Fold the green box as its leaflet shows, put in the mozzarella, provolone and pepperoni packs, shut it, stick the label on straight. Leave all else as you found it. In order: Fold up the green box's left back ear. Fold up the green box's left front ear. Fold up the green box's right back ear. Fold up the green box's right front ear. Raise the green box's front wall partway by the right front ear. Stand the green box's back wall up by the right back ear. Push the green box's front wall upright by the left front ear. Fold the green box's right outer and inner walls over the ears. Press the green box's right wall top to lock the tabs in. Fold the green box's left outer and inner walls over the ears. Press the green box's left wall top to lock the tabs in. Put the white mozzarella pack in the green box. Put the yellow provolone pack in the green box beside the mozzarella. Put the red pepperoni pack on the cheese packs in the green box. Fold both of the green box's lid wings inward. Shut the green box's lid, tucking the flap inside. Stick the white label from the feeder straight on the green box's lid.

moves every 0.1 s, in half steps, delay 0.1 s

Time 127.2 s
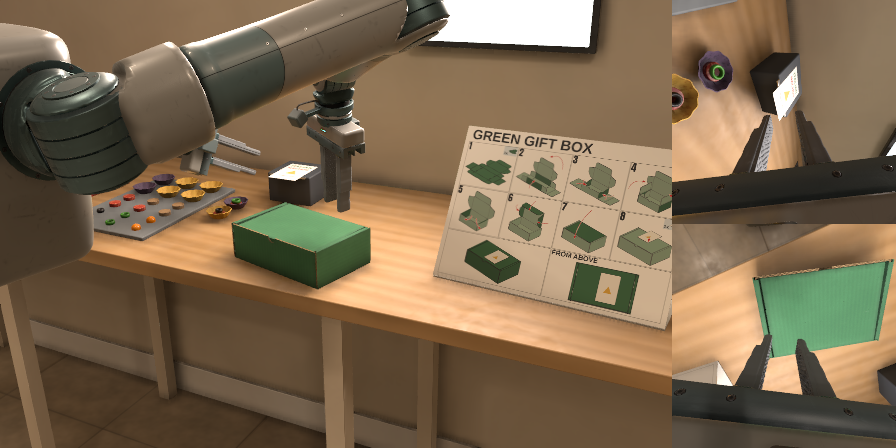C521 R498617589500599516442487580036e520518502 L449620670572546552523413544035e324551635

R526494499
hold
R501496498500496500500
hold
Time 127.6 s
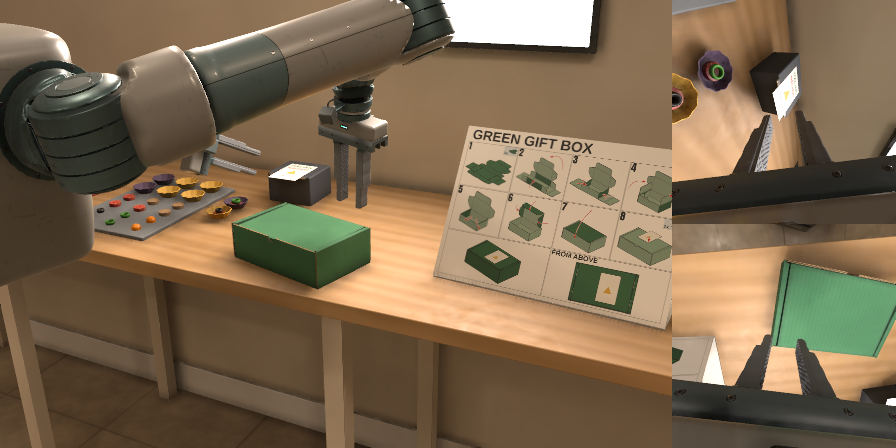C521 R504617590498599513424490564036e522522502 L449620670572546552523413544035e324551635

R501498498
hold
hold
L520514510
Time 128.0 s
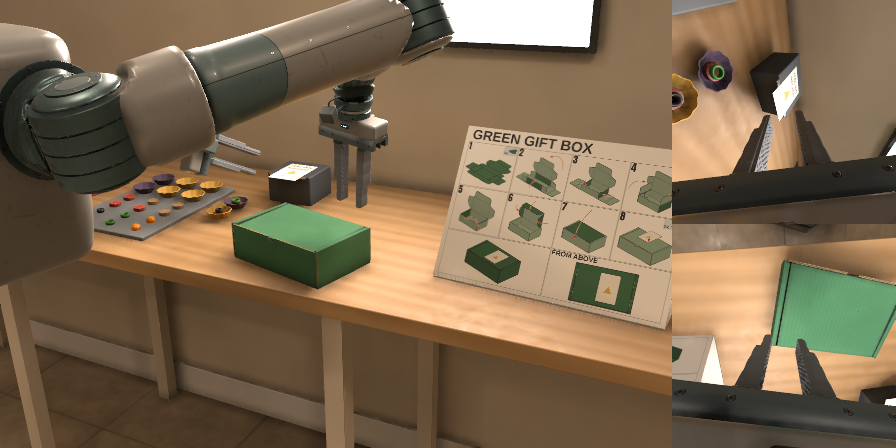C521 R504617590497599513424490564036e522522502 L449620670572546552523413544035e324551635

L538530523
L550540532
L550538532500500500497
L546528530
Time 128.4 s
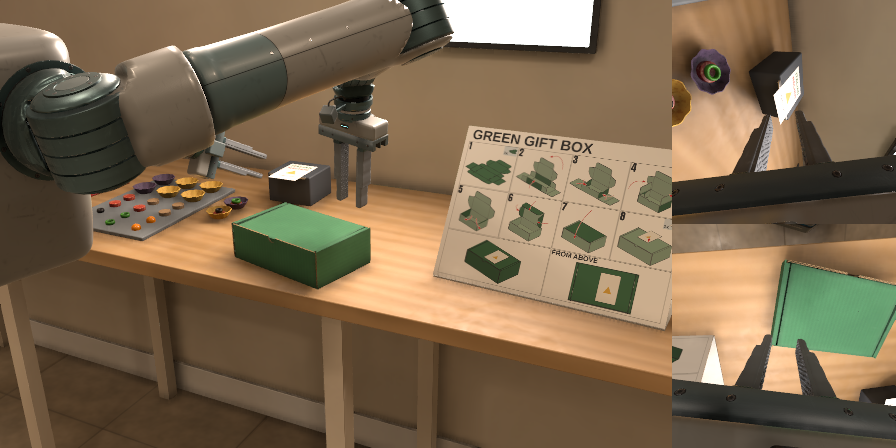C521 R504616590497599513424490564036e522522502 L453624673572546552523413544035e329554635

L541522526
L539518526
L534516524
L526510516
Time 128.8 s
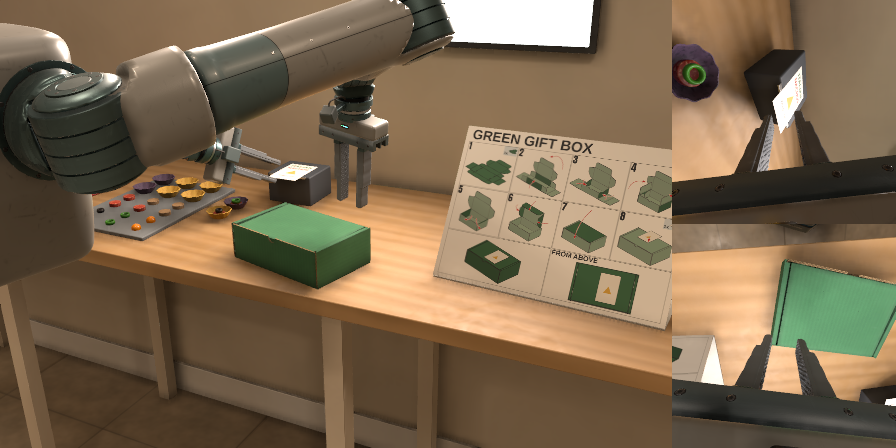C521 R504617590497599513424490564036e522522502 L460629678572546552523413544032e337557636

hold
hold
L501498496500500500468
hold
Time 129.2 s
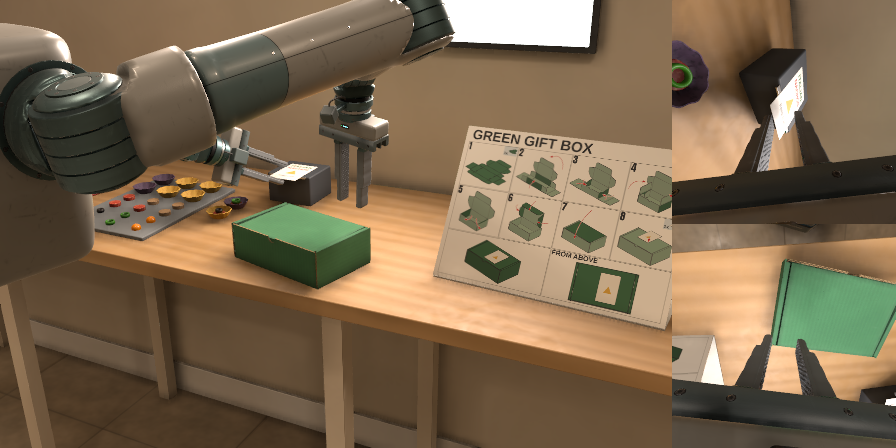C521 R504617590497599513424490564036e522522502 L464631681572546552523413544032e340559636

hold
hold
hold
hold
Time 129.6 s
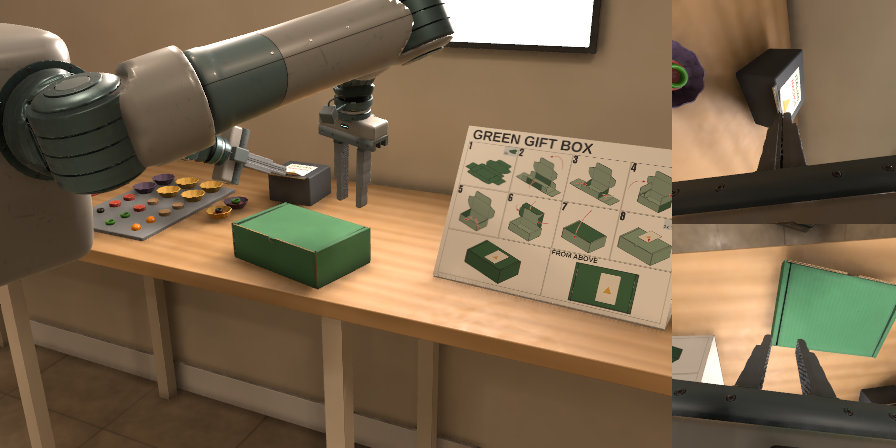C521 R504616590497599513424490564036e522522502 L464630681573545552523413543000e341559636

hold
L499492497
L500478500
L503462503
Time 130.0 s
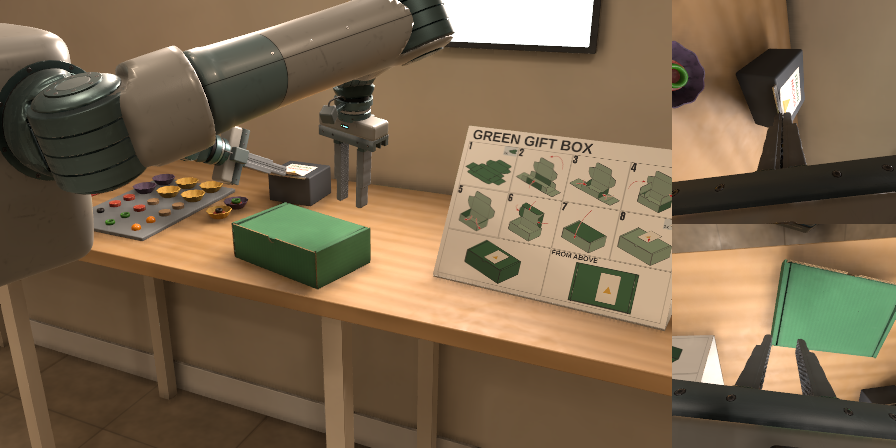C521 R504617590497599513424490564036e522522502 L464630681573545552523413543000e341559636

L504448506e509458505
L505440504e507456505
L504434506e505450504
L504430506e503448503
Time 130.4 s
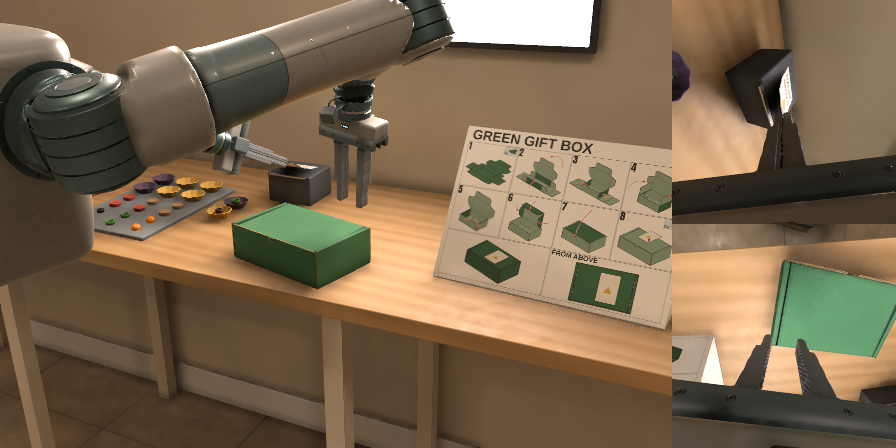C521 R504617590497599513424490564036e522522502 L465623682572546552523413544000e340553636

Re496498505 L504428506e507446503
Re495500507 L504428506e506446502
L504430506e506450500
L503448503e504462500
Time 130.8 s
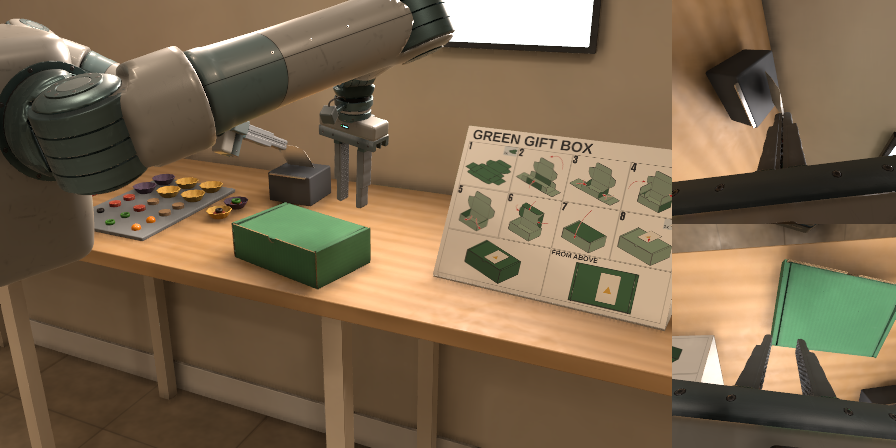C521 R504616590497599513424490564036e521521502 L465613683572546551523413544000e340544637

L502470501
hold
hold
hold
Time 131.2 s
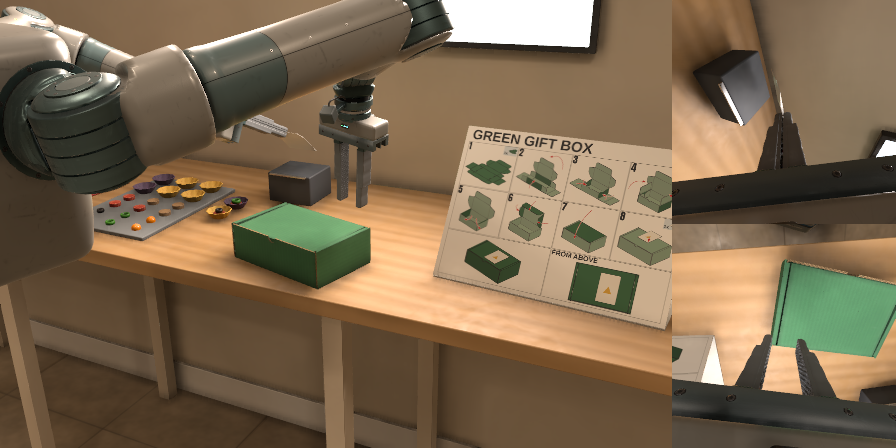C521 R504616590497599513424490564036e521521502 L466606684572546551523413544000e340540637

hold
L505500448503504497500
L510504401508508495500
L515508360512510492500
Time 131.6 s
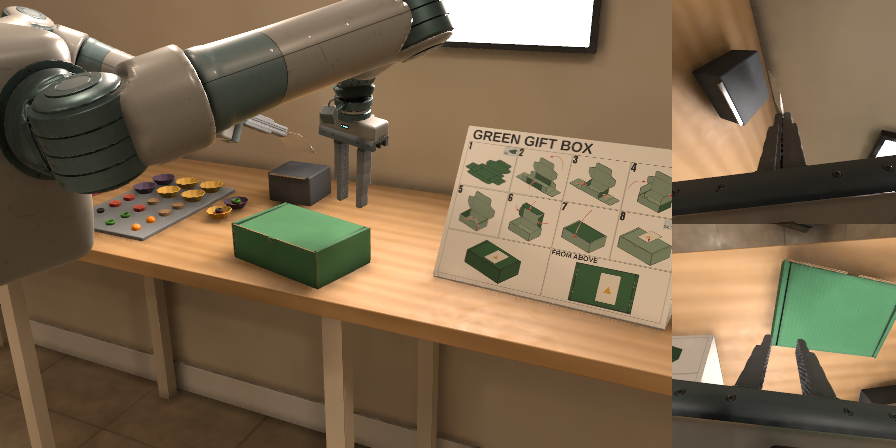C521 R504617590497599513424490564036e521521502 L466606683573546551523413544000e340540637

L517506348512510490500e504548500
L517506344512512490500
L519506344512512490500
L517508344512512492500
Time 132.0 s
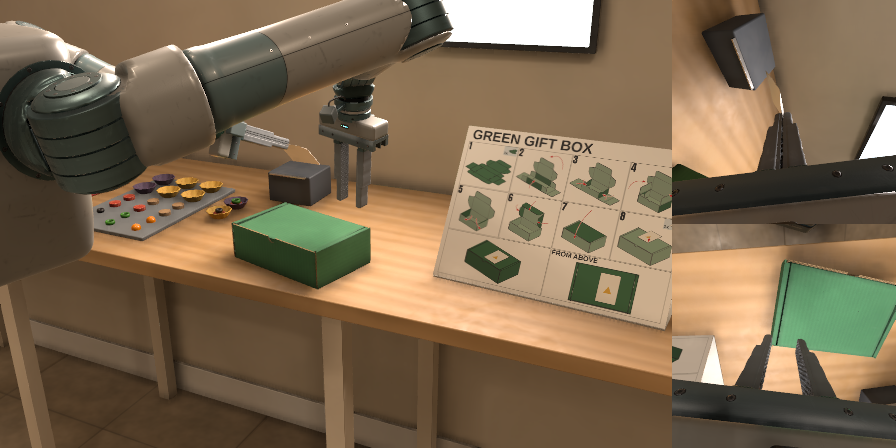C521 R504617590497599513424490564036e521521502 L468608661577539550522410537000e339547637

L517508342512512492500
L517506342512512490500e553554495
L517508342512512490500e563558492
L517508342512512490500e573558489
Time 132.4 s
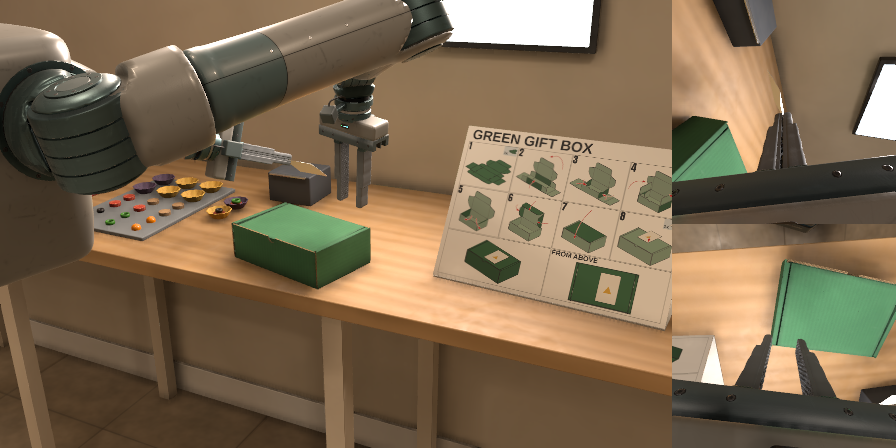C521 R504617590497599513424490564036e521521502 L471610636582532547520407530000e344556636

L517508344512512492500e577564484
L517508344512512492500e585566479
R496498500 L515512347512512492500e587570473
R476504512497500497500 L514528362512512492500e581578467
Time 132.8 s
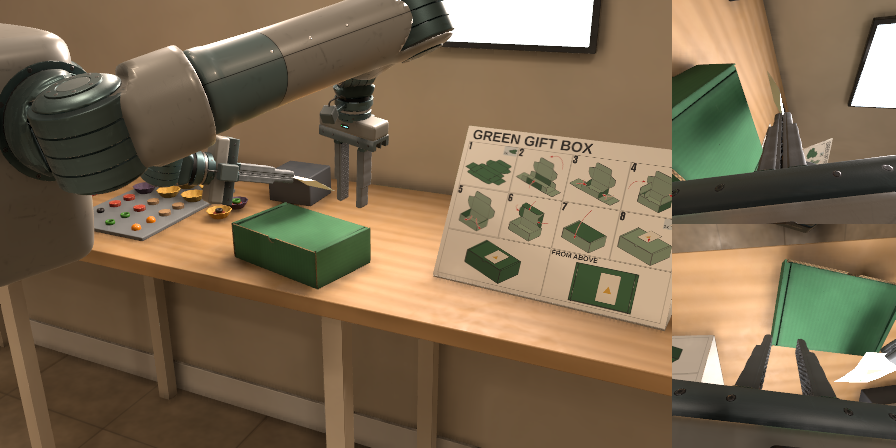C521 R504617590497599513424490564036e521521502 L474611611586525544517404522000e356565634

R453510529496502494500 L511544387509508493500e567580465
R435518542493502491500 L504562422506506496500e543574467
R428520550494502489500 L496570456e519564473
R425520551494502489500 L490568477e502552479
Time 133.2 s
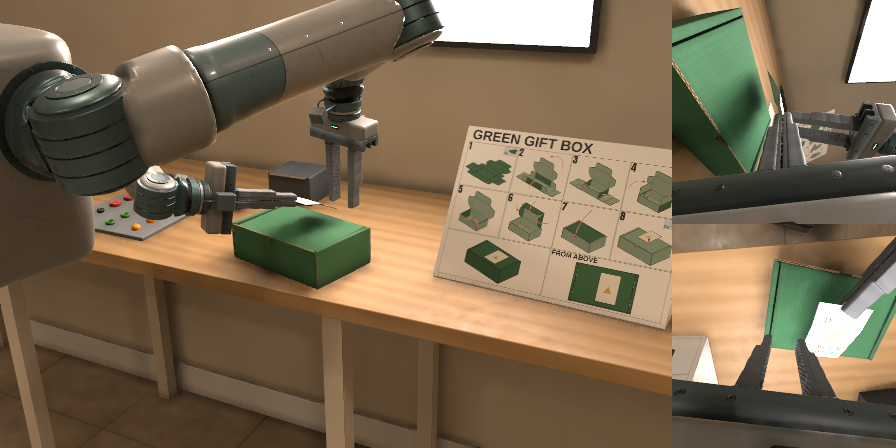C521 R499618594500599511424493565036e517521508 L476618592589520540514402516000e367578629

R428516548494504489500 L487560482e498540484
R447510533 L492540488
hold
L500506496
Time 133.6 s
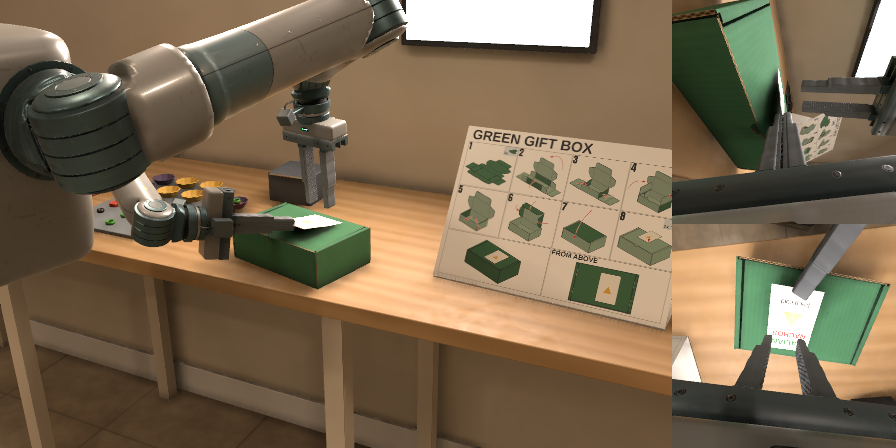C521 R488621602506600507425500566036e507522521 L474628589590519540514402516000e368585626

R499500497
hold
hold
L492498499
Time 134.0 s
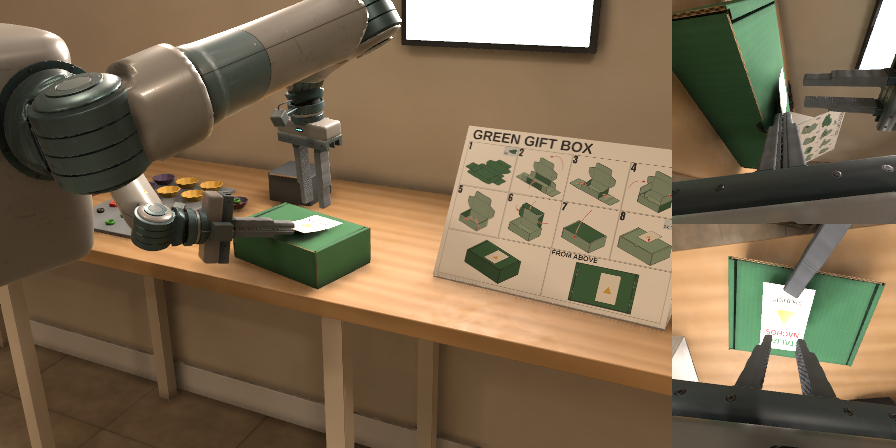C521 R486622602506600507425500566036e505522522 L474629589590519540514402516000e368586626

R499500497 L487498499
R499518497 L488498498501502498500
R499536497
R500550496
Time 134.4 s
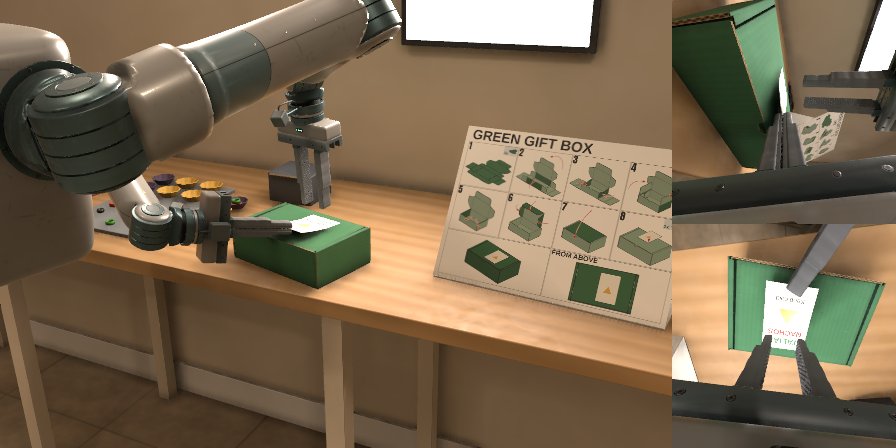C521 R486622602506600507425500566036e505523522 L473629589590519540514402516000e366586626

R501552496499502502500 L499498497500500500500
R501544496
R499536497
L499494497
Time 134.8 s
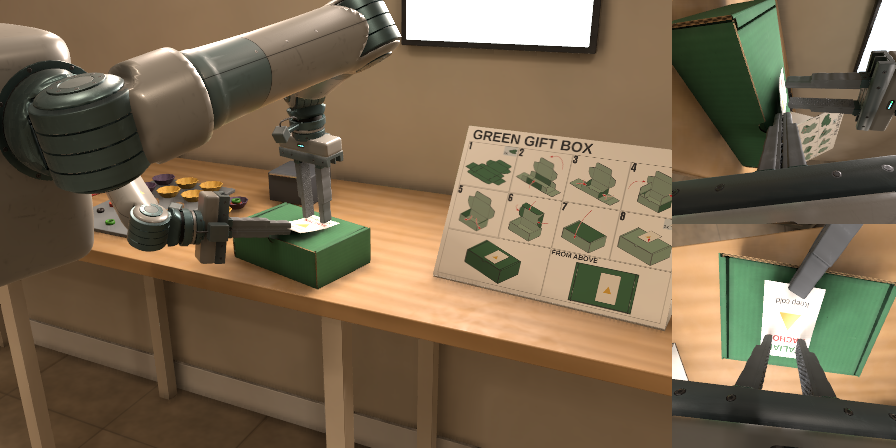C521 R487630602506600506426500567036e505528523 L473629589590519539513402516000e366586626

R499512497 L499492497500500500512
hold
R499510497
hold
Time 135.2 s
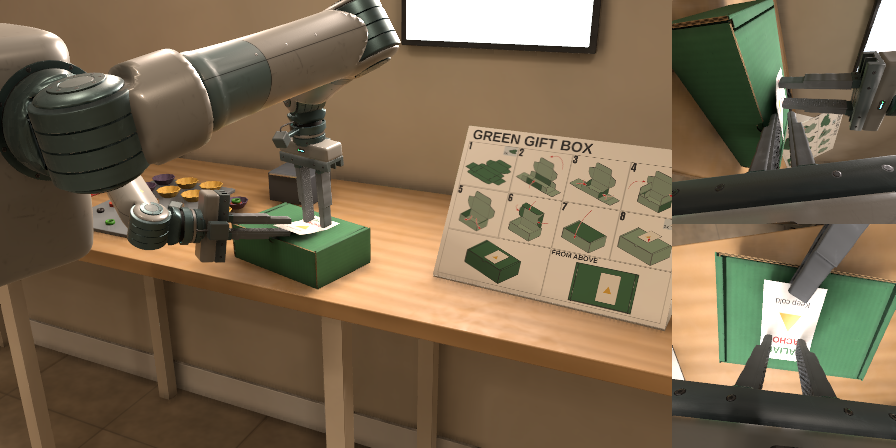C521 R487632602506600506426500567036e505529524 L473628589590519539513402516013e366585626

L496496494
L477494487
L455488478e480502503
L426476470e464502505
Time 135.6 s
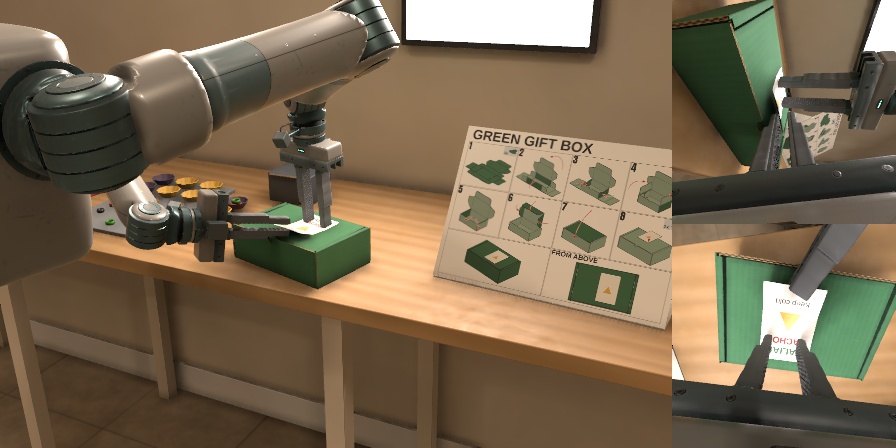C521 R487632602506600506426500567036e505530524 L472628588590519539514402516013e365586626

L412464467499500502508e455500506
L413462480495494509500e460490510
R497506497 L430464499491488518518
R488494487 L463470529486484525500
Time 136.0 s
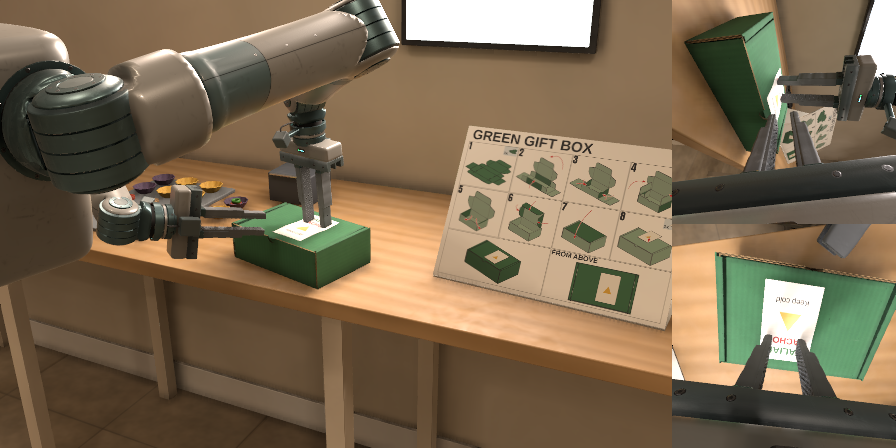C521 R487632602506600506426500567036e505530524 L459623584589521540515403517021e359586627

R478482474 L495474554484482530510
R464478459 L507474567483480532500
R457480449 L502474567481480533510e509408527
R457494449 L489474562481480533500e503406525
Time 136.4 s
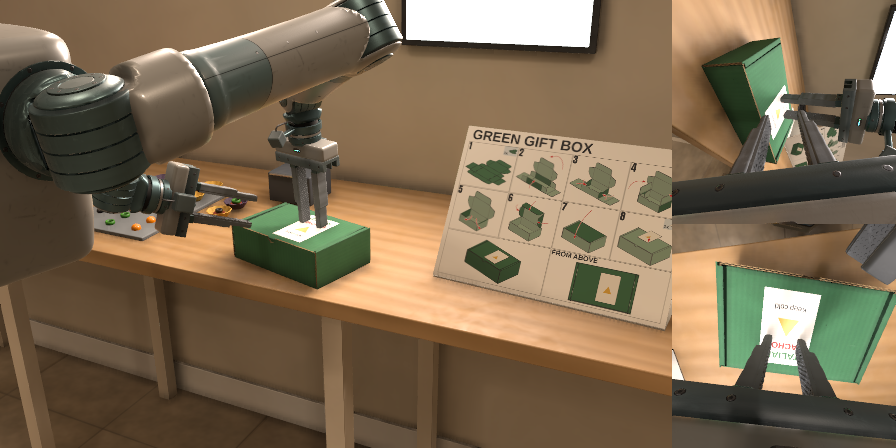C521 R484631600506600506426500567036e506527523 L456619591581537545527408526041e358577631

R463510456 L479474556482480532500
R475520469 L481482538487486523500
R484526479 L488490519
R492520488
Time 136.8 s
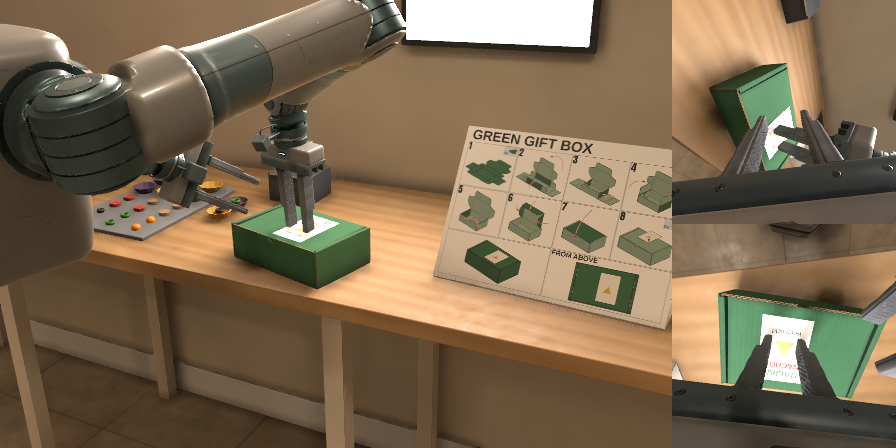C521 R478631593506600507426500567036e507524521 L453616600569554548539416538051e358564634

L498496499499498502500
hold
hold
L501498498
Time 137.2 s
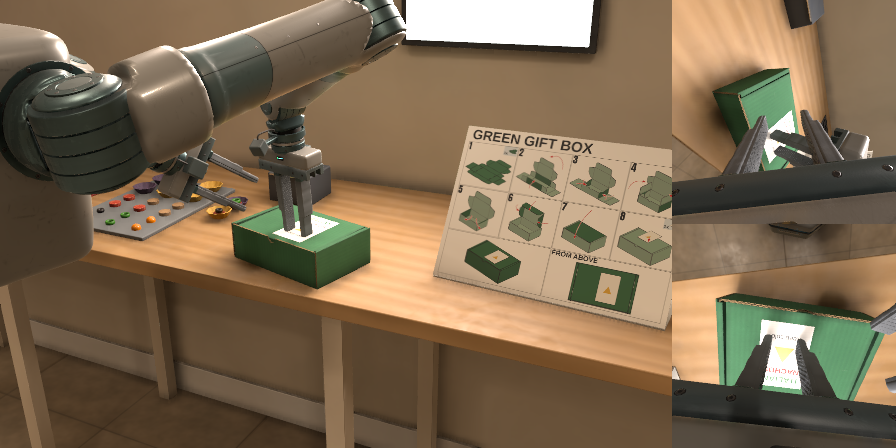C521 R477632592506600507426500567036e507525521 L453615601567557549540418540051e358562635

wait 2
R500476489e503484493 L499486508
R505442482500500500508e507460481 L497474518
R522416465e523442457 L496464526
R535408447500500500511e534436440 L494460528
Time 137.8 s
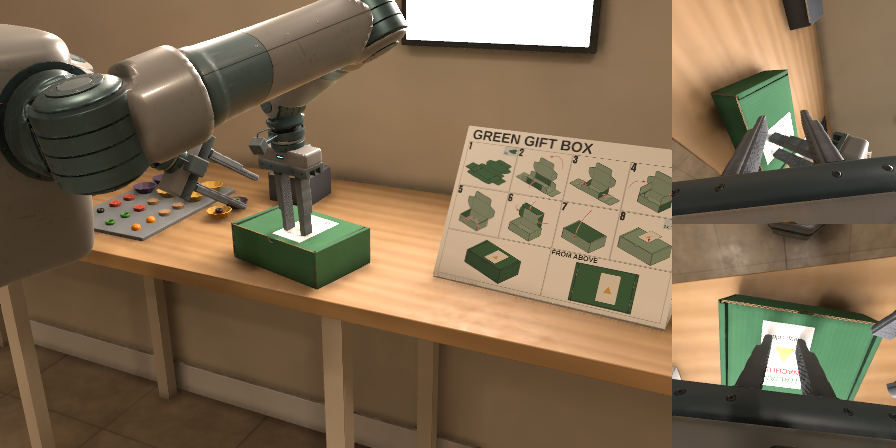C521 R477630591506600506426500567041e508522520 L453614603567557549540418540051e357561635

R545414432 L493458529
R550420425499500502508 L492458531
R553424424 L492458531
R551428427 L490462531
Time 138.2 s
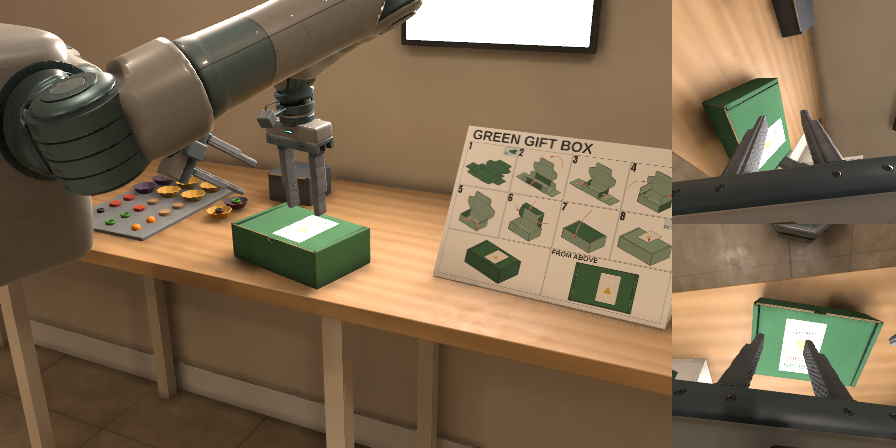C521 R483616582506600507426500567060e513512509 L452608608567557549540418540051e351555636

R535448447 L492472521
R518470468
hold
hold
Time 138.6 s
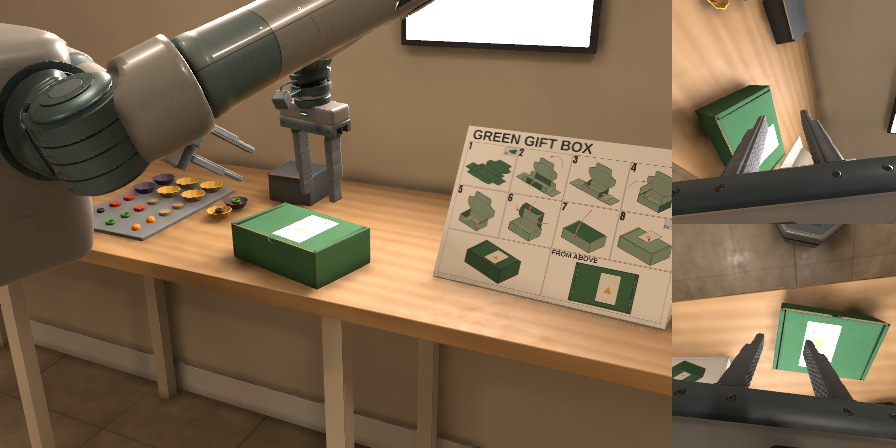C521 R490607573505600507426500567060e519506498 L451603612567557549540418540051e345551637

R501498498
hold
hold
hold
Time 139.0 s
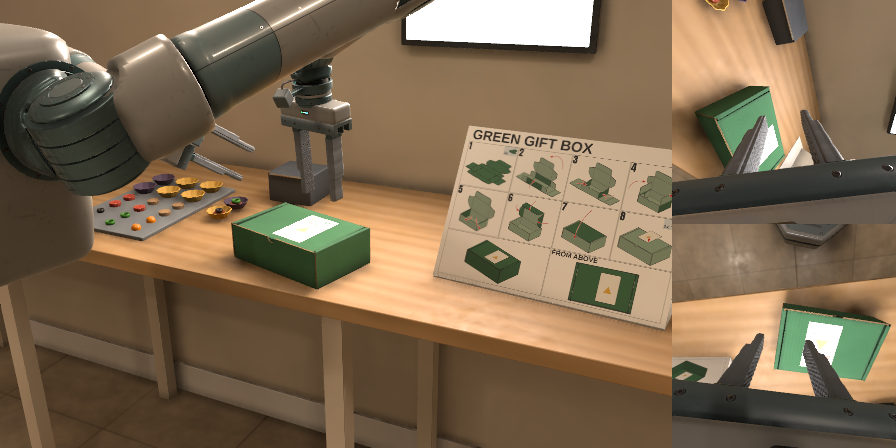C521 R490607573505600506426500567060e519506497 L451603613567557549540418540051e345551637

hold
hold
hold
hold
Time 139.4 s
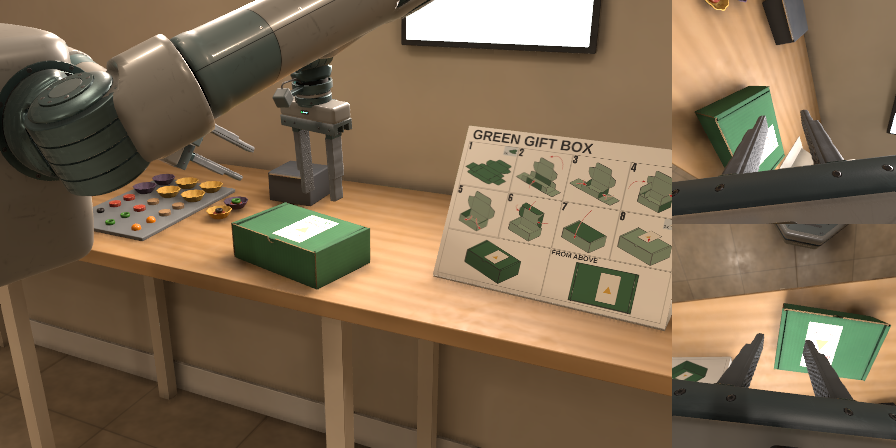C521 R490607573505600506426500567060e519506497 L451603612567557549540418540051e345551637

hold
hold
hold
hold
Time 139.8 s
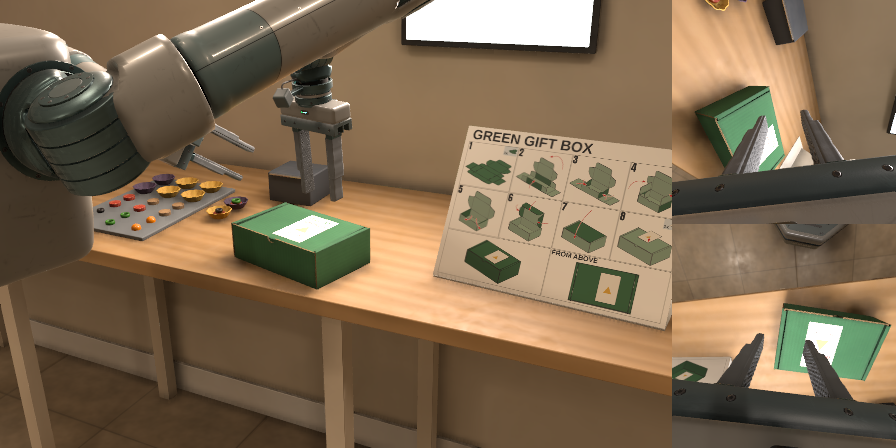C521 R490607573505600506426500567060e519506497 L451603612567557549540418540051e345551637

done
